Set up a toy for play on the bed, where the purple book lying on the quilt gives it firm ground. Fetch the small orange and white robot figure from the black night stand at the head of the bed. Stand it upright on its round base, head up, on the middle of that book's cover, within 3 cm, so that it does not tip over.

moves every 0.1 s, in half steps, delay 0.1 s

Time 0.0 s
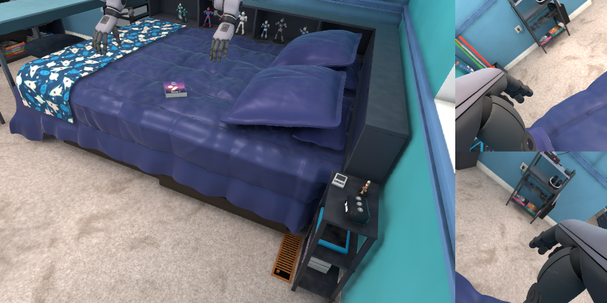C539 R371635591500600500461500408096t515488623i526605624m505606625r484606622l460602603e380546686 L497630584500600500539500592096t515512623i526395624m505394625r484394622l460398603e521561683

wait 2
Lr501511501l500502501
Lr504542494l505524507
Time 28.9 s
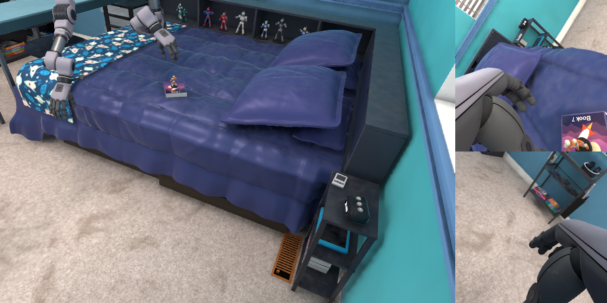C539 R312711568500600500490500400096t515488623i526605624m505606625r484606622l460602603e292622661 L433655625522597512427508567065t515493625i524413625m505414625r489460566l473463559e402643710

hold
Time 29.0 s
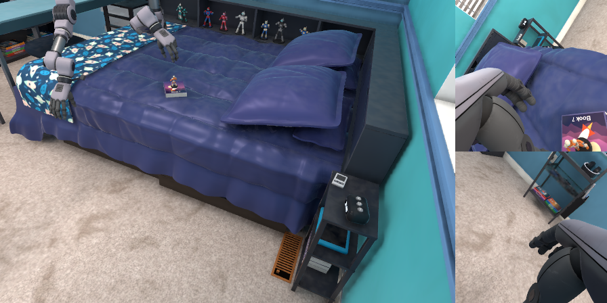C539 R312711568500600500490500400096t515488623i526605624m505606625r484606622l460602603e292622661 L433655625522597512427508567065t515493625i524413625m505414625r489460566l473463559e402643710

done
